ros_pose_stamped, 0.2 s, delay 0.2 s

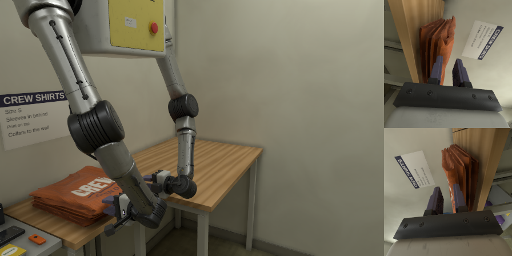R -11 -108 870, 100 -1 -10, -10 -1 -100, 24. L -8 92 869, 99 -1 -11, 11 0 99, 24. Base. Camera -604 686 1302, 43 -88 -21, -90 -44 1
right_pose: {position: {x: -0.0110, y: -0.1082, z: 0.8696}, orientation: {x: -0.522, y: 0.525, z: -0.480, w: 0.471}}
right_gripper: {position: 0.0244}
left_pose: {position: {x: -0.0082, y: 0.0918, z: 0.8690}, orientation: {x: 0.529, y: 0.522, z: 0.470, w: 0.475}}
left_gripper: {position: 0.0245}
base: {forward: 0.0000, left: 0.0000, turn_left: 0.000}

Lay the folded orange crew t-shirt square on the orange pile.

right_pose: {position: {x: -0.0109, y: -0.1080, z: 0.8698}, orientation: {x: -0.520, y: 0.534, z: -0.475, w: 0.468}}
right_gripper: {position: 0.0644}
left_pose: {position: {x: -0.0089, y: 0.0905, z: 0.8699}, orientation: {x: 0.529, y: 0.522, z: 0.470, w: 0.475}}
left_gripper: {position: 0.0751}
